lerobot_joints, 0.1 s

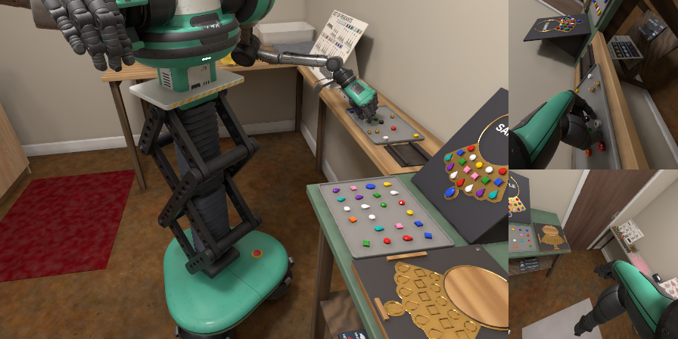R joints 63 114 -31 127 105 -73 24, 342 -377 1241, 0 0 -100, 100 0 0, 96, tips 15 -12 123, 21 106 124, 4 106 125, -13 107 122, -28 104 102. L joints -36 21 35 114 48 -44 -54, 305 495 820, 18 39 -90, -94 35 -3, 11, tips 15 -28 124, 15 -65 125, 7 -44 74, -10 -40 66, -22 -39 59. Torso joints 330. Base. Camera 780 -553 1334, -59 59 -55, 73 69 -4
{"right_j1.pos": 63.0, "right_j2.pos": 114.1, "right_j3.pos": -30.7, "right_j4.pos": 127.2, "right_j5.pos": 105.1, "right_j6.pos": -72.9, "right_j7.pos": 23.8, "right_grip.pos": 100, "right_thumb_x.pos": 14.9, "right_thumb_y.pos": -12.0, "right_thumb_z.pos": 123.1, "right_index_x.pos": 21.1, "right_index_y.pos": 105.6, "right_index_z.pos": 124.2, "right_middle_x.pos": 3.9, "right_middle_y.pos": 106.3, "right_middle_z.pos": 125.3, "right_ring_x.pos": -12.5, "right_ring_y.pos": 106.7, "right_ring_z.pos": 121.6, "right_little_x.pos": -28.2, "right_little_y.pos": 104.4, "right_little_z.pos": 102.2, "left_j1.pos": -36.4, "left_j2.pos": 21.0, "left_j3.pos": 35.0, "left_j4.pos": 114.5, "left_j5.pos": 48.0, "left_j6.pos": -44.4, "left_j7.pos": -53.7, "left_grip.pos": 12, "left_thumb_x.pos": 14.8, "left_thumb_y.pos": -28.3, "left_thumb_z.pos": 124.4, "left_index_x.pos": 15.1, "left_index_y.pos": -65.4, "left_index_z.pos": 125.3, "left_middle_x.pos": 6.6, "left_middle_y.pos": -43.9, "left_middle_z.pos": 74.1, "left_ring_x.pos": -9.9, "left_ring_y.pos": -40.1, "left_ring_z.pos": 66.2, "left_little_x.pos": -21.6, "left_little_y.pos": -38.8, "left_little_z.pos": 59.5, "t1.pos": 330.4, "forward.pos": 0.0, "left.pos": 0.0, "turn_left.pos": 0.0}

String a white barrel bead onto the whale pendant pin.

{"right_j1.pos": 63.0, "right_j2.pos": 114.1, "right_j3.pos": -30.7, "right_j4.pos": 127.2, "right_j5.pos": 105.1, "right_j6.pos": -72.9, "right_j7.pos": 23.8, "right_grip.pos": 100, "right_thumb_x.pos": 14.9, "right_thumb_y.pos": -12.0, "right_thumb_z.pos": 123.1, "right_index_x.pos": 21.1, "right_index_y.pos": 105.6, "right_index_z.pos": 124.3, "right_middle_x.pos": 3.9, "right_middle_y.pos": 106.3, "right_middle_z.pos": 125.3, "right_ring_x.pos": -12.6, "right_ring_y.pos": 106.7, "right_ring_z.pos": 121.6, "right_little_x.pos": -28.2, "right_little_y.pos": 104.3, "right_little_z.pos": 102.2, "left_j1.pos": -36.4, "left_j2.pos": 21.0, "left_j3.pos": 35.0, "left_j4.pos": 114.4, "left_j5.pos": 48.1, "left_j6.pos": -44.3, "left_j7.pos": -53.8, "left_grip.pos": 5, "left_thumb_x.pos": 14.9, "left_thumb_y.pos": -33.1, "left_thumb_z.pos": 124.4, "left_index_x.pos": 15.1, "left_index_y.pos": -61.6, "left_index_z.pos": 125.2, "left_middle_x.pos": 6.6, "left_middle_y.pos": -43.9, "left_middle_z.pos": 74.3, "left_ring_x.pos": -9.9, "left_ring_y.pos": -40.1, "left_ring_z.pos": 66.3, "left_little_x.pos": -21.7, "left_little_y.pos": -39.4, "left_little_z.pos": 59.0, "t1.pos": 330.4, "forward.pos": 0.2, "left.pos": 0.0, "turn_left.pos": 0.0}
